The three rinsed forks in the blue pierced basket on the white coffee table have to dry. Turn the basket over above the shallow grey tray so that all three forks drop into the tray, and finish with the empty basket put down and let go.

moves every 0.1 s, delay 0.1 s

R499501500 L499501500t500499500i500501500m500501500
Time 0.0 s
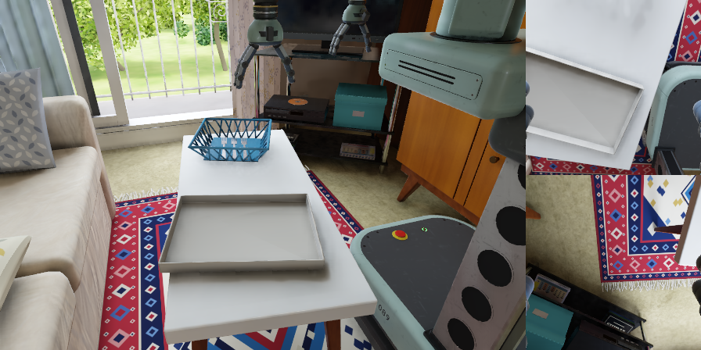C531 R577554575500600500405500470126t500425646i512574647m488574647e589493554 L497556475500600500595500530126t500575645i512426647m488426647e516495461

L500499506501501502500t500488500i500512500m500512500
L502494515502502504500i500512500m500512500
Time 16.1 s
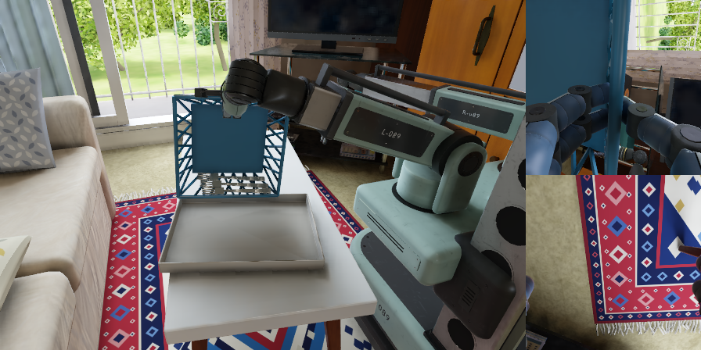C531 R577642575500600500405500470126t500425646i512574647m488574647e590581555 L476561446481538591502408539000t500508645i512494646m488494646e509546397

L499504479525500503500
L499504479526500503500
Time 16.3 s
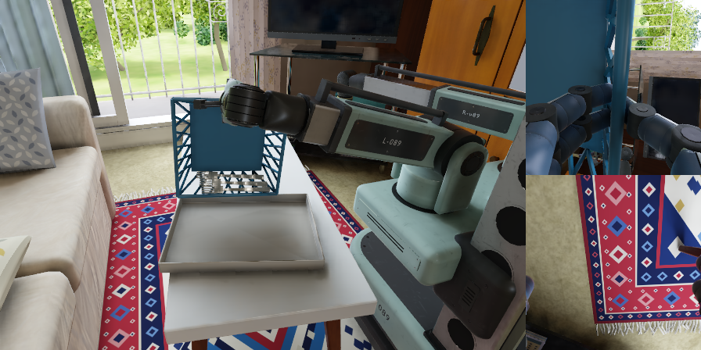C531 R577642575500600500405500470126t500425646i512574647m488574647e590581555 L476561443480524595503403526000t500508645i512494646m488494646e509553393

L499505478526499503500
L499505477526499503500t500474485i500528481m500527482
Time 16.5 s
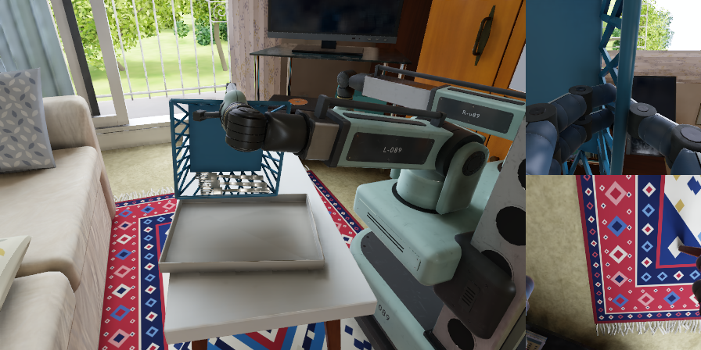C531 R577642575500600500405500470126t500425646i512574647m488574647e590581555 L476561439480510597505401512000t500509646i512495645m488494645e509560389

L499506473525499503500
L499507468525499503500
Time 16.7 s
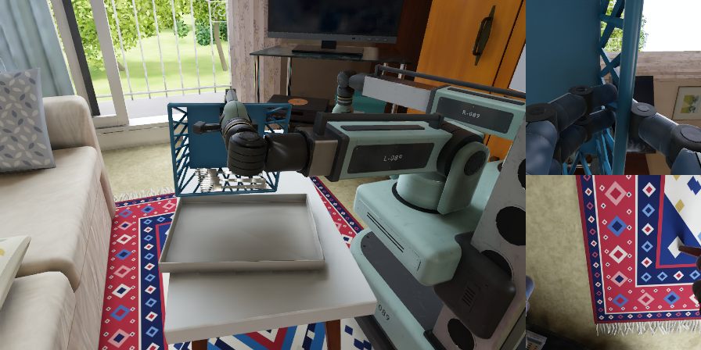C531 R577642575500600500405500470126t500425646i512574647m488574647e590581555 L476561436479496598506400497000t500509646i512495645m488495645e510567385

L500511461525499503500
L500514456525499502500t500472484i500527482m500526484
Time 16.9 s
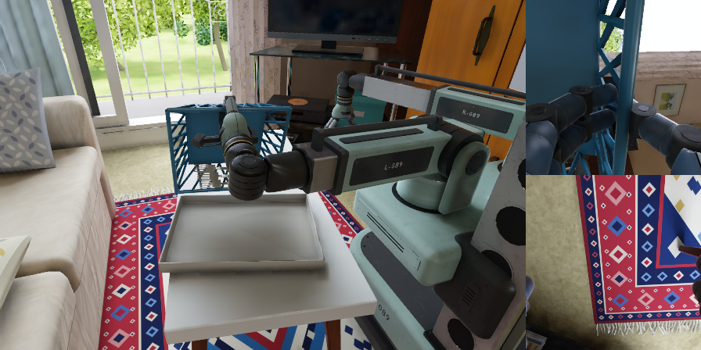C531 R577642575500600500405500470126t500425646i512574647m488574647e590581555 L476562430479482596508402484000t500510646i512495645m488495645e510574382

L501519453526499501500
L501522452526499501500
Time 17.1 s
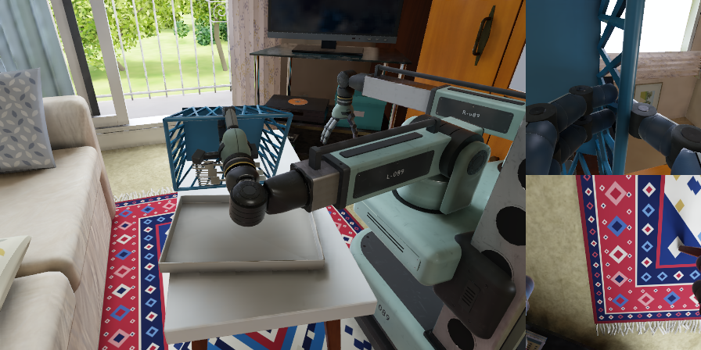C531 R577642575500600500405500470126t500425646i512574647m488574647e590581555 L476564423478469593509405470000t500510646i512495645m488495645e510581378

L501525454525499501500
L501526457523499501500
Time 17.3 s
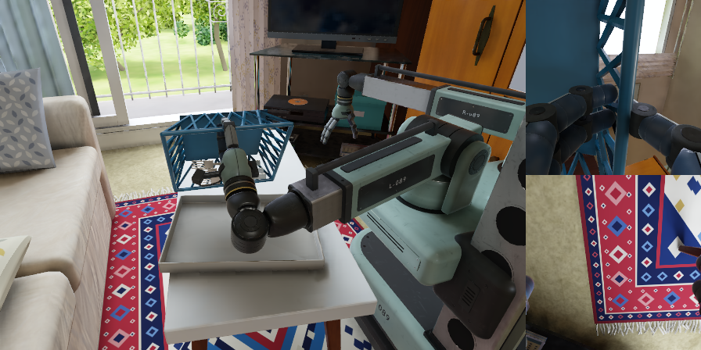C531 R577642575500600500405500470126t500425646i512574647m488574647e590581555 L476567415478456587509410457000t500510646i512495645m488495645e510590374

L501526462522500501500
L501523466520500501500
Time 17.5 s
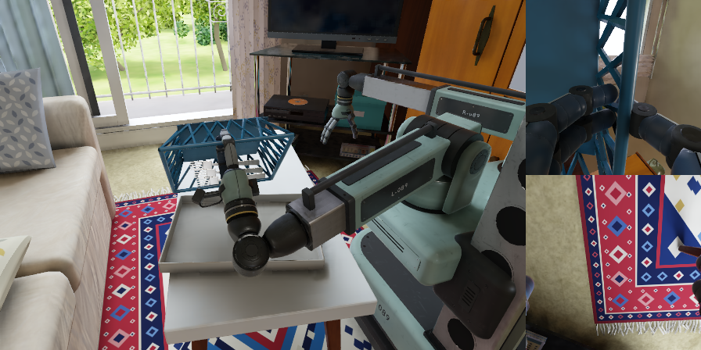C531 R577642575500600500405500470126t500425646i512574647m488574647e590581555 L476571408478446581510416447000t500510646i512495645m488495645e509598371

L501514470519500501500i500526483m500525484
L501502472519500501500
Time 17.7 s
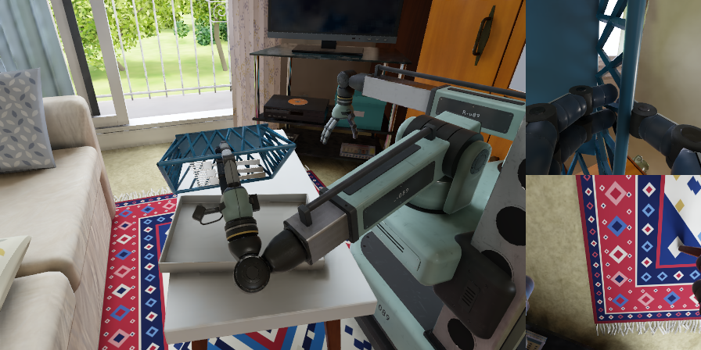C531 R577642575500600500405500470126t500425646i512574647m488574647e590581555 L476574402478437575510422438000t500510646i512495645m488495645e509606369

L501491473519500501500
L501484475519500501500
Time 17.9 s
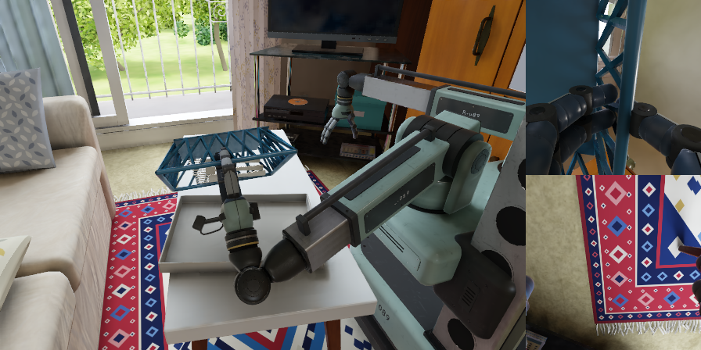C531 R577642575500600500405500470126t500425646i512574647m488574647e590581555 L477574397478430568511429431000t500510646i512495645m488495645e509610368

L500482477519500501500t500471483
L500483478519500500500
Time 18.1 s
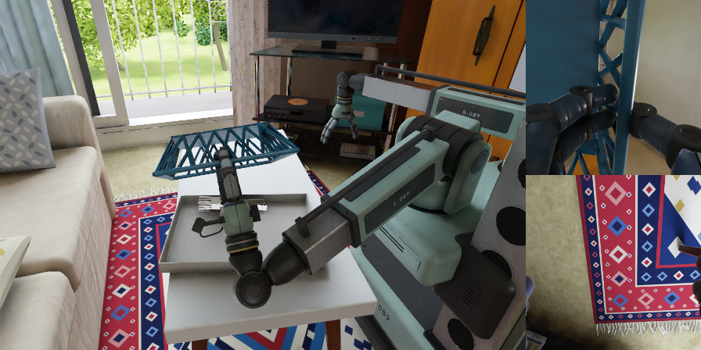C531 R577642575500600500405500470126t500425646i512574647m488574647e590581555 L477571393478424561511436424000t500510646i512495644m488495645e509611368

L500484479518500500500
L500485481518500500500
